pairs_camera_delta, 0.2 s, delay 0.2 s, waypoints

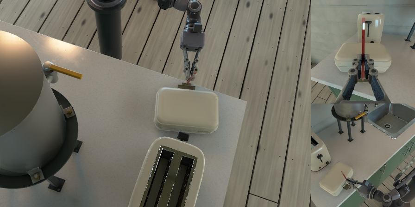R 115 -96 1057, -8 97 -23, -100 -9 -4, 6. Camera 1017, 8 -41 -91

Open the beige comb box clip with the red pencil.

position x=+0 y=+0 z=+8 rotation rx=-1.1 ry=+0.1 rz=+0.0 grip=-5
